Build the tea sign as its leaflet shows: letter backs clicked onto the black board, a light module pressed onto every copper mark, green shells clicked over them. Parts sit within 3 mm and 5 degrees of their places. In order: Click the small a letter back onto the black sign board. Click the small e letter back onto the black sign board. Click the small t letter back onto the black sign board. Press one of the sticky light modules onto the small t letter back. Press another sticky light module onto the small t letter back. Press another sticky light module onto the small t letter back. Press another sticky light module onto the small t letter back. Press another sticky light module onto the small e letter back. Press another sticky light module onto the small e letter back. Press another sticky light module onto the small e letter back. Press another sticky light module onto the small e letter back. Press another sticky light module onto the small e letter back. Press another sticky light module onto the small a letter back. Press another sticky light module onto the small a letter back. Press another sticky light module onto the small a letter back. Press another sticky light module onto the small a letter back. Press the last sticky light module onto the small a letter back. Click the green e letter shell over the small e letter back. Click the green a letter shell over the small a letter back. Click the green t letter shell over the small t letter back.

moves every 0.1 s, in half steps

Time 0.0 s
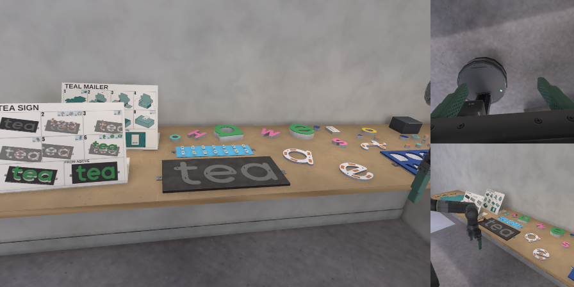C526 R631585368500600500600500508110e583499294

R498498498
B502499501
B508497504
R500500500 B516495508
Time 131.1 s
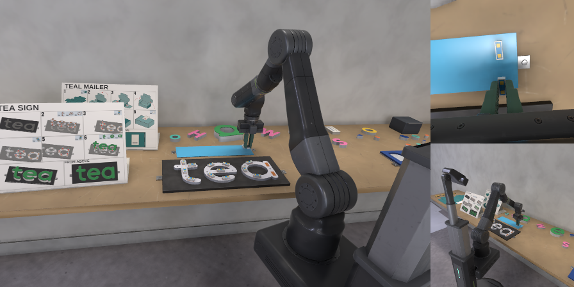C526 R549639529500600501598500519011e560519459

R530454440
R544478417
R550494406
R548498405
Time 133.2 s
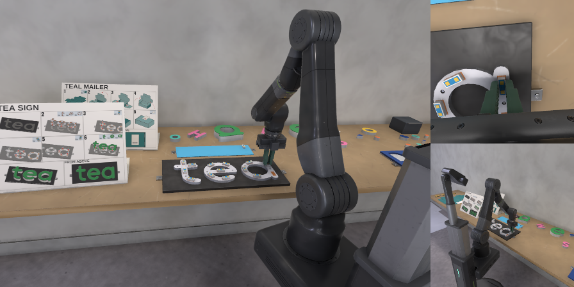C526 R567640495500600500598500519011e569507441

hold
R500506500
R500504500500500500513
hold
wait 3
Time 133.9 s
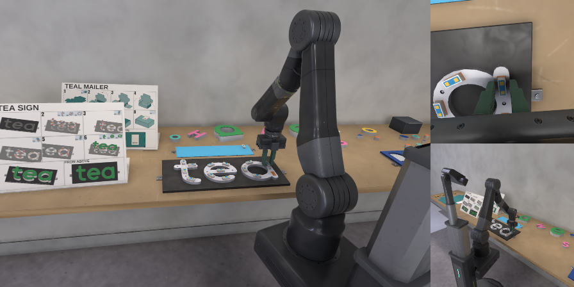C526 R567641495500600500598500519024e569507441

hold
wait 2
R500480500
R497462504500500498503
R486460530
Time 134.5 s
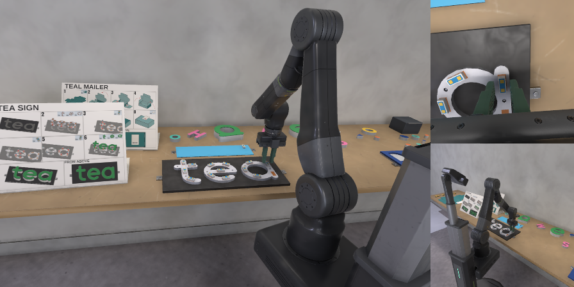C526 R567637495500600500598500519024e570505438

R472472562
R460488592
R454502605
R451508611
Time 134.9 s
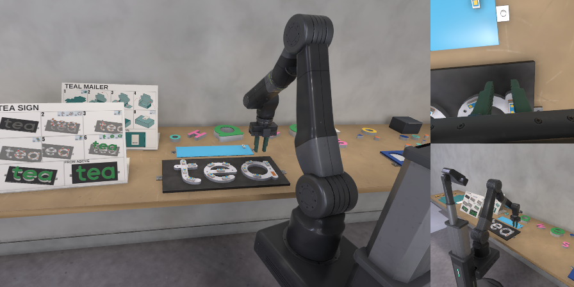C526 R559634513500600500598500519027e566511448

R451506609
R454504601
R461504588
R471504566
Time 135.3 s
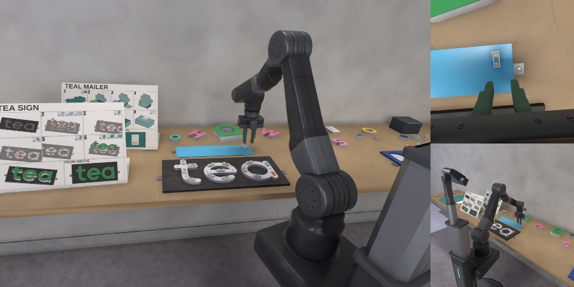C526 R550635533501600500598499519027e560521462

R480502543
R490500520
hold
hold
